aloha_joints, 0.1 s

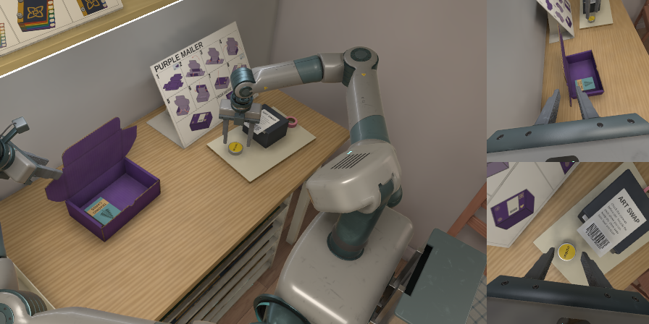R joints 108 62 -115 110 -90 80 -73, 559 -411 60, 4 -8 -100, -87 -50 1, 67. L joints 89 32 -65 68 105 -86 -55, 758 139 244, 10 -59 -80, -99 1 -13, 40. Torso joints 610. Base. Camera 10 509 1097, 33 -60 -73, -81 -57 10
[1.550, 0.557, -1.128, 1.194, 1.827, -1.495, -0.959, 0.31, 1.892, 1.084, -2.015, 1.923, -1.572, 1.399, -1.283, 0.53, 0.610, 0.000, 0.000, 0.000]

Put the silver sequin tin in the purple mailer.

[1.550, 0.557, -1.128, 1.196, 1.827, -1.495, -0.959, 0.31, 1.837, 1.082, -2.026, 1.921, -1.617, 1.348, -1.271, 0.53, 0.610, 0.000, 0.000, 0.000]
